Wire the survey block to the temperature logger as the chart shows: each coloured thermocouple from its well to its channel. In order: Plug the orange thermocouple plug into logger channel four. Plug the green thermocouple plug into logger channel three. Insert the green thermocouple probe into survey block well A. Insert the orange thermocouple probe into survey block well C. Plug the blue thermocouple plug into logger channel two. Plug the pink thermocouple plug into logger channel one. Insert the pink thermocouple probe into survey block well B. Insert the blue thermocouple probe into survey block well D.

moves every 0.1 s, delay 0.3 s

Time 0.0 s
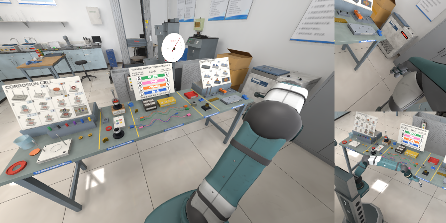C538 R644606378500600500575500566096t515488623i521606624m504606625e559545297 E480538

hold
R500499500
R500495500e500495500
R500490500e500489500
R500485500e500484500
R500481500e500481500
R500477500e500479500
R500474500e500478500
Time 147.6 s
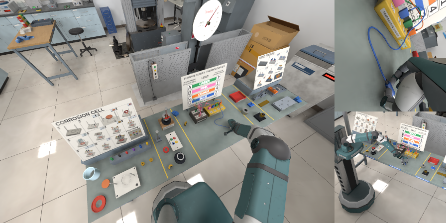C555 R635713356540592499504500600002t518534606i518557608m507543569e587598277 E565555

R500482500
R500471500m500501499
R499462500
R498457500
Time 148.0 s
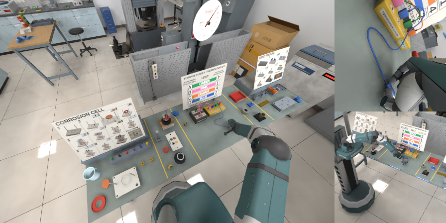C555 R635711356540592499504500600002t518534606i518557608m507543565e587595276 E565555

R496457500500499500500
R496465500i501496498m500501499
R497476500i500497499
R499488500
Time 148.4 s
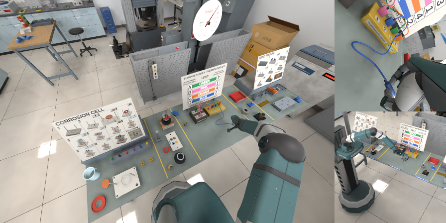C555 R635694356540592499504499600002t518534606i518557608m507544565e584581272 E565555

hold
hold
R500500500
R499500500i501496498
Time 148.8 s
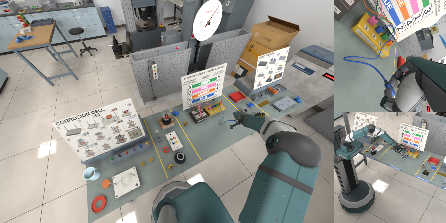C555 R634685356540592499503499600002t518534606i518557608m507545564e583577271 E565555

R494499502503503503500t501503498i501495498
R489497504508508506500t500504498i501494498m500500499
R483496507512512509500
R478496509516514512500t500505498
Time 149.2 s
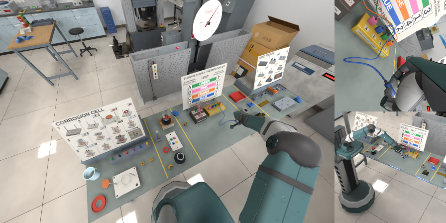C555 R633685356540592499504499600002t518534606i519557608m507545564e582576271 E565555

R474495510519516515500t501506497i501494497
R470494511521517518500t501507496i501493496
R469495511522516520500t501508496i502492496
R469496511523515521500t501509495i502491495
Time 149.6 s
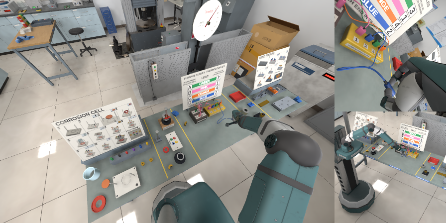C555 R625684360526596512523481595002t517534607i518557608m507545563e579574271 E565555

R469496512523514522500t501510494i502490494
R469496512522512523500t501511494
R469497511522511524500
R470498511522509525500
